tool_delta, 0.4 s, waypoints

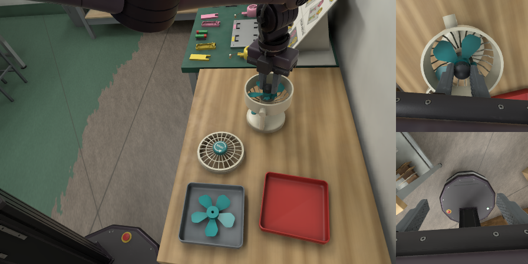R -242 501 -75, 0 100 0, -62 0 -78, 110. L 125 498 522, 0 100 0, 78 0 -62, 25. Base. Camera 1436, -11 79 61, 99 14 0

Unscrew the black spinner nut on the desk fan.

R500500500 L500500501499500500515 B500500500
